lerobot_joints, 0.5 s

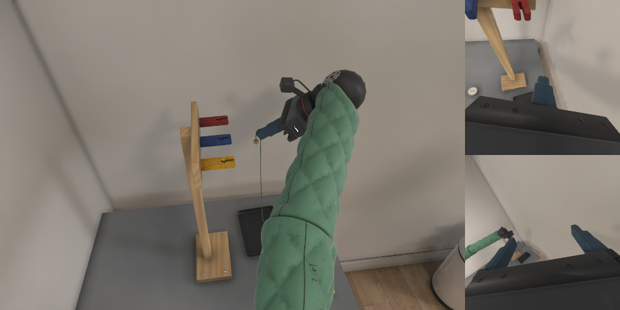R joints 74 41 -30 125 -107 58 31, 670 -87 671, 59 81 -7, 80 -59 -11, 110. L joints -45 97 55 110 -133 99 89, 680 742 383, 26 73 -64, 94 -33 0, 0. Torso joints 651. Camera 97 824 828, 75 -1 -66, -4 -100 -4
{"right_j1.pos": 73.9, "right_j2.pos": 41.3, "right_j3.pos": -29.5, "right_j4.pos": 124.7, "right_j5.pos": -107.2, "right_j6.pos": 58.3, "right_j7.pos": 31.5, "right_grip.pos": 100, "left_j1.pos": -45.0, "left_j2.pos": 97.5, "left_j3.pos": 54.6, "left_j4.pos": 110.1, "left_j5.pos": -132.9, "left_j6.pos": 99.4, "left_j7.pos": 89.2, "left_grip.pos": 0, "t1.pos": 651.1}

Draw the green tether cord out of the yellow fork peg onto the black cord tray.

{"right_j1.pos": 73.9, "right_j2.pos": 41.2, "right_j3.pos": -29.5, "right_j4.pos": 124.7, "right_j5.pos": -107.2, "right_j6.pos": 58.4, "right_j7.pos": 31.5, "right_grip.pos": 100, "left_j1.pos": -45.1, "left_j2.pos": 97.4, "left_j3.pos": 54.4, "left_j4.pos": 109.9, "left_j5.pos": -133.1, "left_j6.pos": 99.0, "left_j7.pos": 89.1, "left_grip.pos": 0, "t1.pos": 651.0}
